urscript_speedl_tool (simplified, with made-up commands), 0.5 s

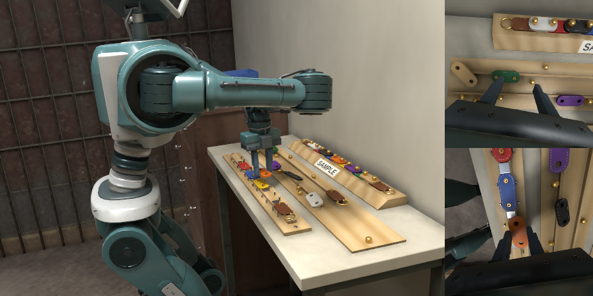R 85 422 1115, 1 100 -1, 94 -1 35, 31. L 139 420 1408, 41 91 8, 6 6 -100, 62. Base. Camera 1283, -3 29 96, 100 9 0

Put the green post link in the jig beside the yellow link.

right: speedl(in_tool([0.049, -0.015, 0.024, 0.00, -0.01, 0.19]), a=5)
right: rq_move(254)
left: speedl(in_tool([0.013, -0.055, 0.010, 0.01, 0.08, -0.24]), a=5)
left: rq_move(112)
set_base([0.000, 0.000, 0.000])
